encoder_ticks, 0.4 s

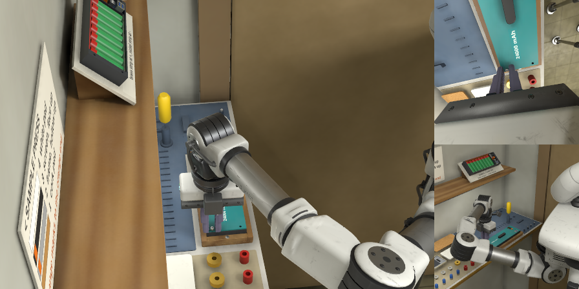R joints -39 109 82 114 70 90 27, 644 -156 42, 0 0 -100, -97 24 0, 12. Torso joints 478. Camera 899 635 1021, -23 -69 -68, -95 32 0
1606,3285,2980,3344,2842,3068,2361,12,478

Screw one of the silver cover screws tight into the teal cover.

1605,3291,2983,3344,2837,3062,1715,12,478
